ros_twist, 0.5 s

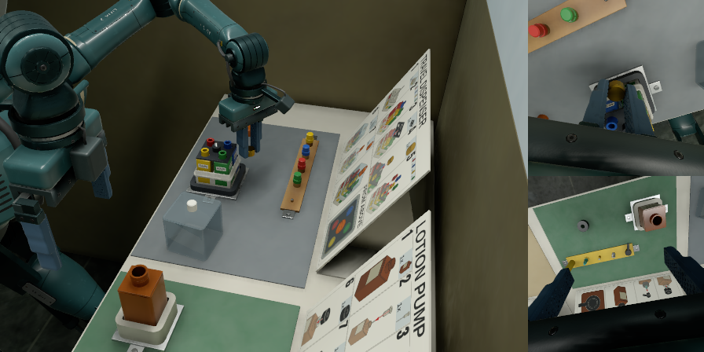R 371 -189 318, 0 0 -100, 0 100 0, 110. L 449 282 109, 1 0 -100, -58 -81 -1, 20. Base. Camera 681 -582 743, -18 76 -62, 97 23 1

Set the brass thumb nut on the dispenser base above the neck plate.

right_twist: {linear: {x: 0.000, y: 0.000, z: 0.000}, angular: {x: 0.00, y: 0.00, z: 0.00}}
right_gripper: {position: 0.110}
left_twist: {linear: {x: -0.131, y: 0.020, z: 0.067}, angular: {x: 0.00, y: 0.00, z: 0.31}}
left_gripper: {position: 0.010}
cmd_vel: {linear: {x: 0.000, y: 0.000}, angular: {z: 0.000}}
